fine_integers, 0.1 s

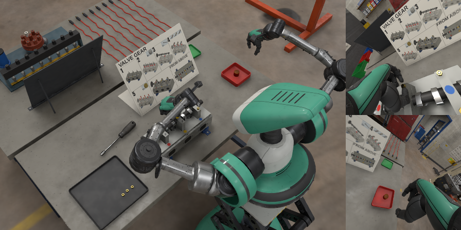R 472 -399 250, 0 0 -100, 97 -25 0, 23, tips 15 21 125, 15 73 125, 6 44 74, -10 40 66, -21 39 59. L 490 99 153, 0 -1 -100, -96 -26 1, 7, tips 18 -31 107, 18 -63 108, 7 -43 74, -10 -41 66, -22 -39 60. Base. Camera -263 698 1404, 47 -38 -80, -65 -76 -2
47221,-39909,25036,24856,19211,-44,2281,1489,2057,12473,1504,7323,12514,580,4353,7426,-964,4016,6558,-2132,3893,5936,49003,9949,15336,24862,-18977,73,717,1792,-3102,10688,1799,-6320,10770,669,-4317,7380,-978,-4077,6597,-2154,-3932,5955,0,0,0

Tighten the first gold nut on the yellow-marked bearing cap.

47213,-39927,25024,24859,19216,-40,2264,1496,2064,12474,1502,7336,12519,567,4364,7447,-967,4023,6509,-2068,3923,5957,48816,9917,15370,28915,-12311,-104,690,1787,-3111,10687,1772,-6299,10770,668,-4322,7395,-978,-4075,6605,-2130,-3916,5903,-9,11,2
